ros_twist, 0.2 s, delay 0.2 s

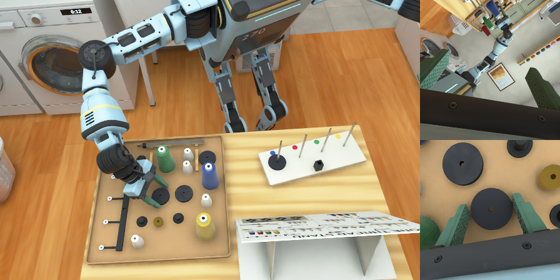R 445 -577 20, 33 37 -87, 75 -67 0, 62. L 616 184 317, -27 -89 -38, 50 -46 73, 110. Base. Camera 954 -587 1008, -52 20 -83, 44 89 -6

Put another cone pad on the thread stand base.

right_twist: {linear: {x: 0.005, y: 0.002, z: 0.006}, angular: {x: 0.03, y: -0.01, z: 0.00}}
right_gripper: {position: 0.045}
left_twist: {linear: {x: 0.000, y: 0.000, z: 0.000}, angular: {x: 0.00, y: 0.00, z: 0.00}}
left_gripper: {position: 0.110}
cmd_vel: {linear: {x: 0.000, y: 0.000}, angular: {z: 0.00}}
